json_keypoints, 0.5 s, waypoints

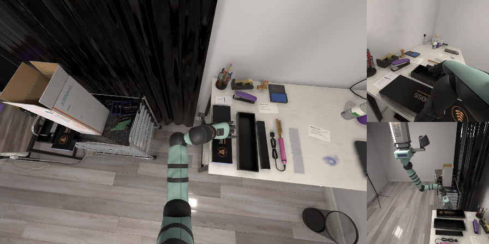R 531 -157 145, 46 -7 -89, 10 -99 13, 96, tips 16 -23 119, 27 115 120, 5 115 124, -17 115 119, -45 124 83. Base. Camera 256 6 848, 36 4 -93, 11 -99 0
{"arm": {"points": [475.8, -148.9, 251.4, 525.2, -99.7, 137.9, 536.6, -214.2, 152.5], "thumb": [15.9, -22.9, 118.7], "index": [27.0, 115.5, 120.0], "middle": [5.0, 114.6, 123.7], "ring": [-17.0, 115.0, 118.8], "little": [-44.8, 124.4, 82.6]}, "base": [0.0, 0.0, 0.000]}

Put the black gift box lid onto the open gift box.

{"arm": {"points": [461.7, -185.0, 249.9, 516.5, -139.2, 137.4, 518.5, -254.3, 151.4], "thumb": [16.0, -23.0, 119.1], "index": [27.5, 117.0, 119.2], "middle": [5.0, 114.3, 124.3], "ring": [-17.1, 115.2, 118.7], "little": [-44.8, 122.5, 84.4]}, "base": [0.0, -0.1, 0.000]}
